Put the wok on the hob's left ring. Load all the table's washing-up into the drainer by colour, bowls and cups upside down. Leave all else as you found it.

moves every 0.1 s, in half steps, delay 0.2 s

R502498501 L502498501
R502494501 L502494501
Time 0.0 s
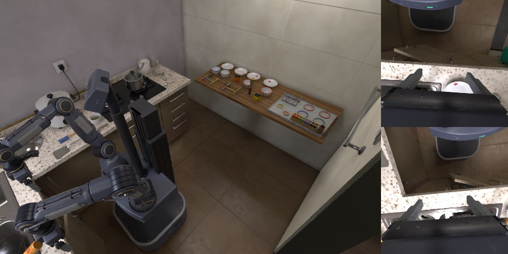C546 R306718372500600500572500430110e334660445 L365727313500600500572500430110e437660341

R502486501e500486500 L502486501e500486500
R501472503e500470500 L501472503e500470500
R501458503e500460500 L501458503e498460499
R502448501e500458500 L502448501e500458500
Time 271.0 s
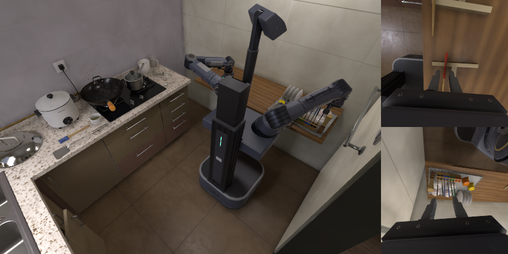C546 R679689467527584547413500549040e592655412 L570758616500600500569500573022e495687599

hold
hold
L500498500500500500478
hold
hold
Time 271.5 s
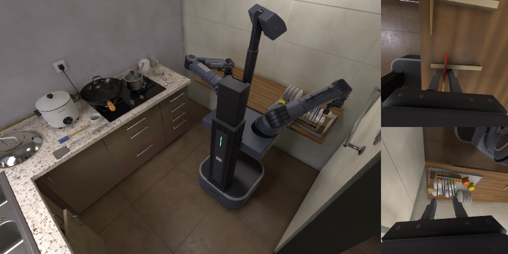C546 R679689467527584547413500549040e592655412 L570761616500600500569500573022e495688600

hold
hold
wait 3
L501470498e496490494
L503440499505504498500e495472485
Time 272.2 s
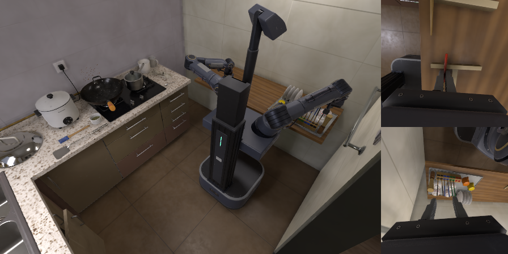C546 R679689467527584547413500549040e592655412 L570761616500600500569500573004e495688599

L510418502513512495500e494458478
L523404503519520491500e495454476
L540402502524524490500e504458486
L558406500526526489500e517464501
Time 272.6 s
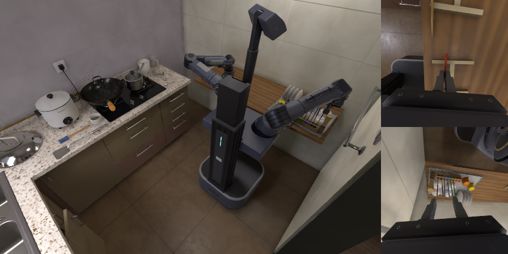C546 R679689467527584547413500549040e592655412 L571750617502600505571495570004e494683597

L578416500527526487500
L591432499524526488500
L603442497527526487500
L607454497527526487500e566476538
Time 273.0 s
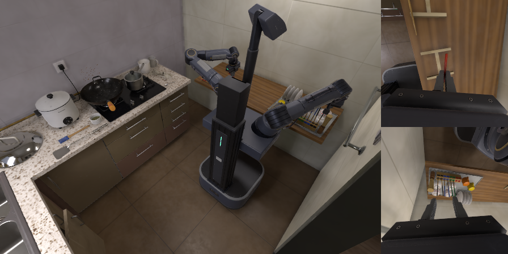C546 R679689467527584547413500549040e592655412 L580732617511597520581480556004e497674596

L610466496525526487500e575482540
L613474495525526487500e580482537
L614478491527526487500e585484535
L613482488527526487500e587490531
